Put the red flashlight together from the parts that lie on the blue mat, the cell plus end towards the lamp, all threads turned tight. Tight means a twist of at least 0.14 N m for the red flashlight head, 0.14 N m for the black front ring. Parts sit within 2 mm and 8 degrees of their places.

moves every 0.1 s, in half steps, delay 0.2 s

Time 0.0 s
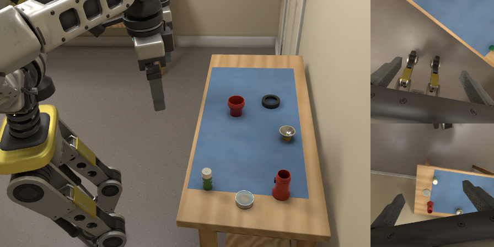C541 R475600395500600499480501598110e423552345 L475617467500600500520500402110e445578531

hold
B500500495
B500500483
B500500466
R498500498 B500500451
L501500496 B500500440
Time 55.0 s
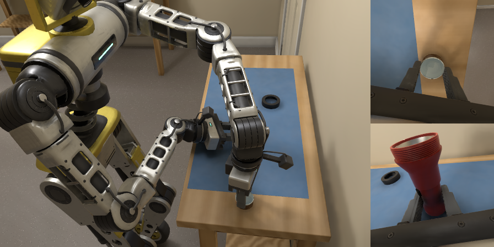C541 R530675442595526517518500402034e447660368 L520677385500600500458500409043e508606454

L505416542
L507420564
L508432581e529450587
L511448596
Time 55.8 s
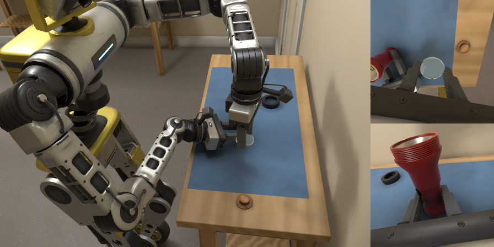C541 R530675442595526517518500402034e447661368 L523650412500600500458500409043e518589481

L511496608
L508506591
L508514569
L505516538
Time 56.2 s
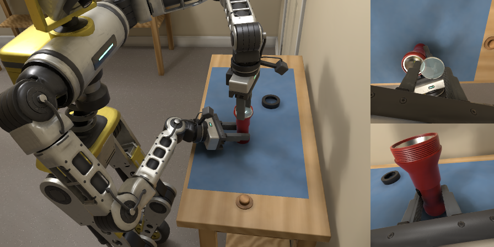C541 R530675442595526517518500402034e447661368 L526648435500600500458500409043e517587504

L502514513
hold
L500504500
hold
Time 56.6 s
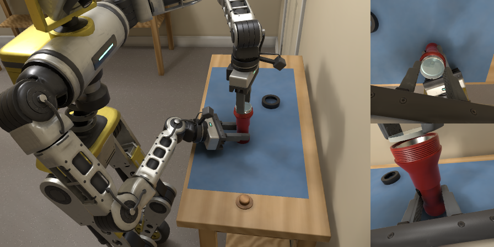C541 R530675442595526517518500402034e447661368 L527651442500600500458500409043e516588513

hold
L500502500
L500504498
hold
L500502500
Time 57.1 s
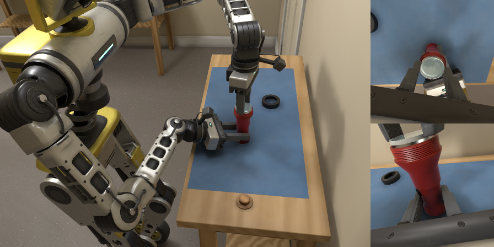C541 R530675442595526517518500402034e447661368 L527652442500600500458500409043e516589512

hold
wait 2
L500500500500500500511
hold
hold
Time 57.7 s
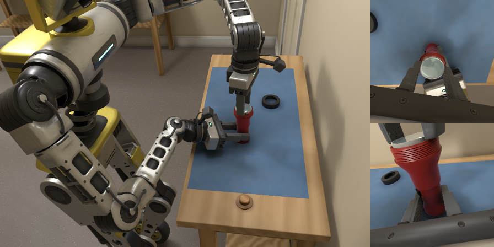C541 R530675442595526517518500402034e447661368 L526652442500600500458500409043e516589512

hold
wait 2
L506484509500490500500
L518468524500476500500
L539476552500450500500
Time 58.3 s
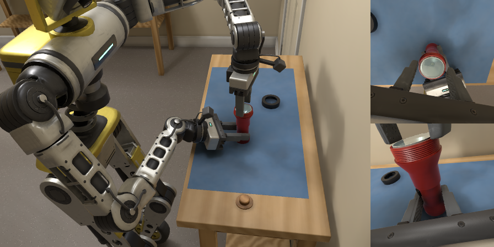C541 R530675442595526517518500402034e447661368 L527652442500600500459500409054e516589512

L555496577500426500525e477496557
L561508588500412500500e475502557
L560512584500406498500e477506549
L557520577500404500500e478510543
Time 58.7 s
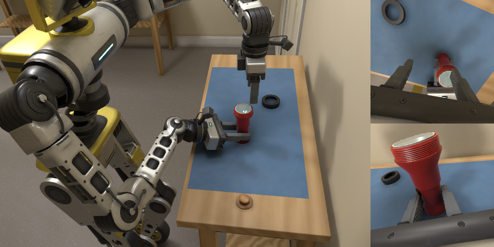C541 R530675442595526517518500402034e447661368 L536648455500600500501500400079e513587521

L553528575500404500500e482510533
L550542572500406500500
L547556567500408500500
L537570552500418498500
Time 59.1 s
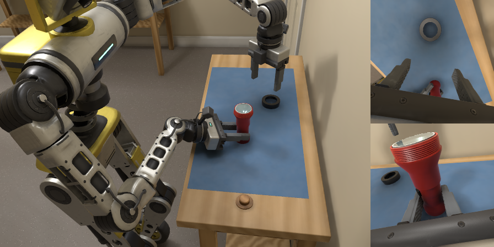C541 R530675442595526517518500402034e447661368 L548653472500600500567500426079e508589530

L525574533502432498500
L513558517502456500500
L505536505500478500500
L500516500498492498500
